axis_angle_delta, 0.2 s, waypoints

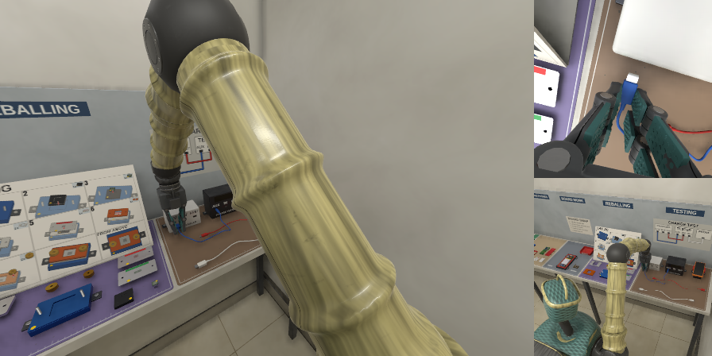R 807 -128 58, 0 0 -100, 2 -100 0, 15. Base. Camera 127 -53 475, 77 -53 -36, -57 -82 0

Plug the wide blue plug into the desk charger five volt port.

position: 0.1 -0.1 0.0; gripper: 0.0
base: 0.0 0.0 0.0
